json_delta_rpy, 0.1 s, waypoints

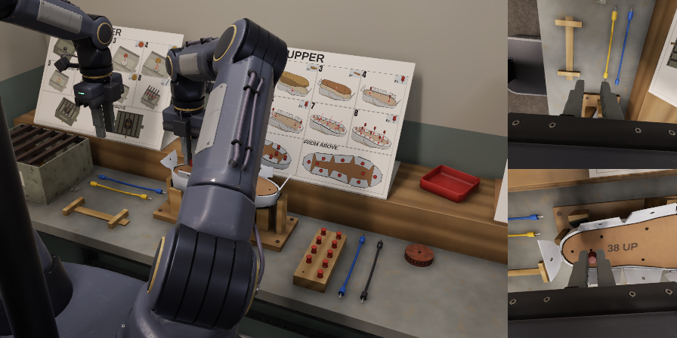R 528 90 145, 0 0 -100, 1 -100 0, 11. L 486 289 199, 0 0 -100, 100 0 0, 22. Base. Camera -352 -447 689, 80 35 -49, 40 -91 1

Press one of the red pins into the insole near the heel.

{"right": {"position": {"x": -0.3, "y": 1.4, "z": 1.0}, "rotation": {"roll": 0.2, "pitch": -0.2, "yaw": 0.0}, "grip": 0.00}, "left": {"position": {"x": -0.6, "y": -0.6, "z": 0.9}}, "base": {"forward": 0.6, "left": 0.2, "turn_left": 0.0}}
